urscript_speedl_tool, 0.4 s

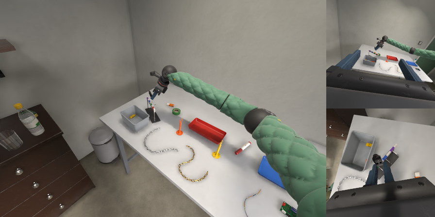R -65 520 788, -49 86 13, 26 0 97, 17. L -509 250 340, 71 7 70, 70 -6 -71, 110. Camera 690, 0 62 79, 100 0 0

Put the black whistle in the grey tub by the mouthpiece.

speedl(in_tool([0.057, -0.161, 0.063, -0.33, -0.07, 0.59]), a=5) # right
rq_move(255) # right
speedl(in_tool([0.000, 0.001, 0.000, 0.00, 0.00, 0.00]), a=5) # left
rq_move(0) # left
